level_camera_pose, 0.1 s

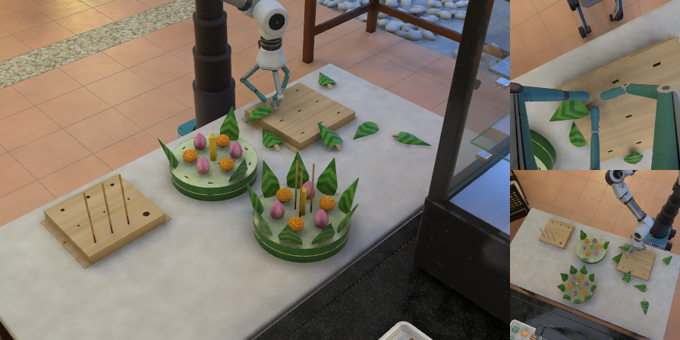R 37 1032 1603, 0 100 -1, 98 0 -20, 23, tips 0 -18 167, 15 9 168, -15 9 168. Base. Camera 1056, -1 62 78, 100 1 0
R509758651500600499598500480023t500500500i500500500m500500500 B500500500

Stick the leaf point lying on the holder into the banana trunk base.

R509760651500600499598500480022t500501499
